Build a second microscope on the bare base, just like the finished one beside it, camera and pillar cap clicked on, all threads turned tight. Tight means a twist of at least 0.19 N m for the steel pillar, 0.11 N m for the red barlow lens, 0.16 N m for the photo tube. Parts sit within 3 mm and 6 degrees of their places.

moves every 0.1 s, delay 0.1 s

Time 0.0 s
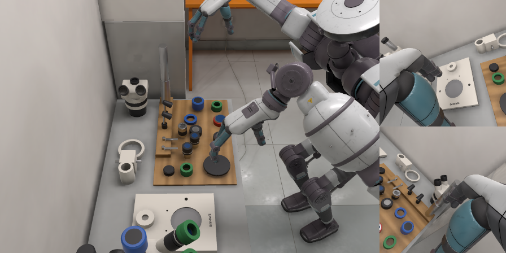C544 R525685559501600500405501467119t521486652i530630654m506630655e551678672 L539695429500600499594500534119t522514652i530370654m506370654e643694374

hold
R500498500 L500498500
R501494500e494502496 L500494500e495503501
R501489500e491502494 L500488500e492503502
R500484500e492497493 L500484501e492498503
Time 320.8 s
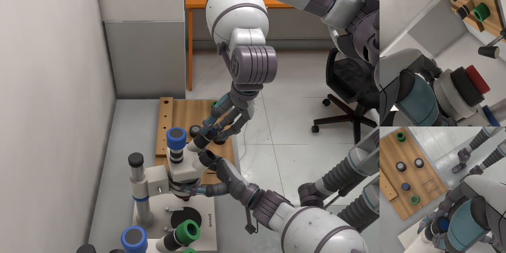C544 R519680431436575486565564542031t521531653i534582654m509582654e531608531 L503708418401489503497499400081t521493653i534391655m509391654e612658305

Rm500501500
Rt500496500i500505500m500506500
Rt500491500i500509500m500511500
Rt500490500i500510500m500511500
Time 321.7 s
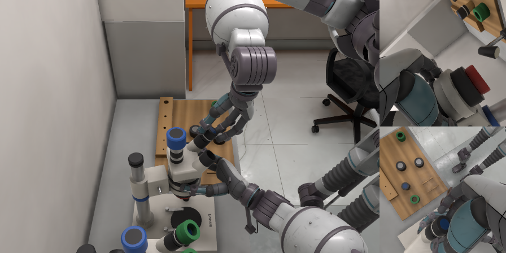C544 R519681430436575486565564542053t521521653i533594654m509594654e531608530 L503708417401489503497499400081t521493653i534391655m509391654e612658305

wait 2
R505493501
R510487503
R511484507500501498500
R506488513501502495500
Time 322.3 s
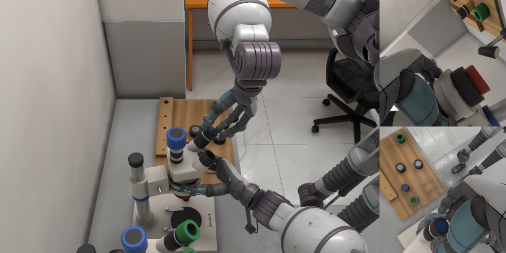C544 R522676431436576486566563541053t521521653i533594654m509594654e532606532 L503708417401489503497500400081t521493653i534391655m509391654e612658305

R495496524501503490500
R485506533501504487500
R476518540502505484500
R473528541502506483500e496529532
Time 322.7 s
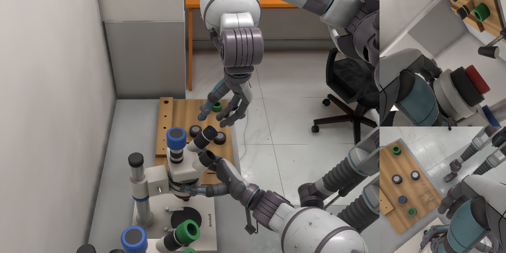C544 R518678444449586490578550539053t521521653i533594654m509594654e531612543 L503708417401489503497499400081t521493653i534391655m509391654e612658305

R473537539502506483500e496532528
R476541536502505484500
R478545534502505484500
R480546533502505484500
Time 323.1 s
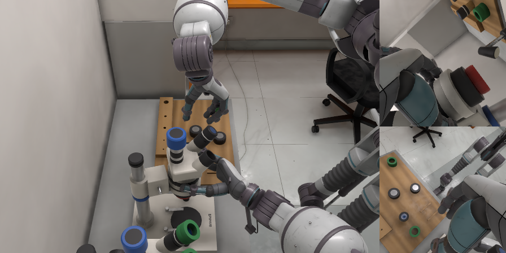C544 R509695460471596496590528533053t521521653i533594654m509594654e529626554 L503708417401490503497499400081t521493653i534391655m509391654e612658305

R483549530502504485500
R485551529502504486500
R488552527502504487500
R490552525501503488500e499533504
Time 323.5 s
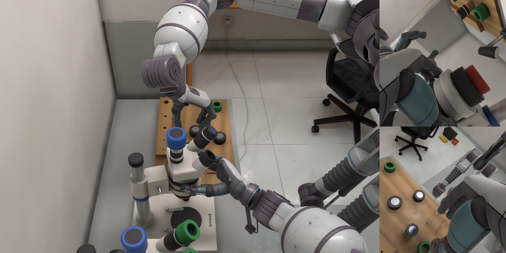C544 R504716472493600499596507528053t521521653i533594654m509594654e529643558 L503708417401490503497499400081t521493653i534391655m509391654e612658305

R493550519501502492500
R496545513
R499534506500500499500
R500523502500500500500
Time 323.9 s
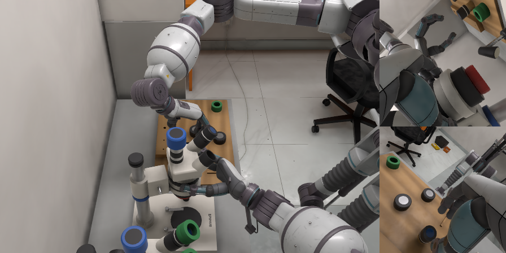C544 R502735478501600500597499526053t521521653i533594654m509594654e529653559 L503708417401490503497499400081t521493653i534391655m509391654e612658305

R500512500
hold
hold
hold
R501507500
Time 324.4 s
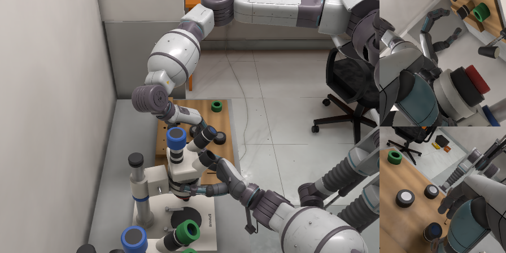C544 R502738478501600500597499526053t521521653i533594654m509594654e529655558 L503708417401489503497499400081t521493653i534391655m509391654e612658305

R501514500
R501519500
R500518500
R500516500
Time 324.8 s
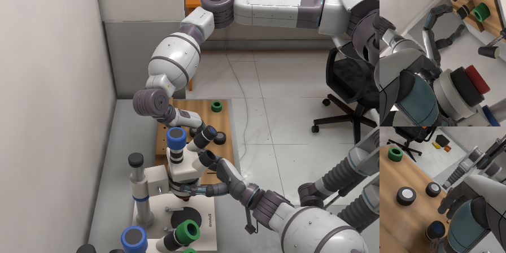C544 R503744478501600500597499526053t521521653i533594654m509594654e529659557 L503708417401489503497499400081t521493653i534391655m509391654e612658305

R499512500
R500507500
hold
hold
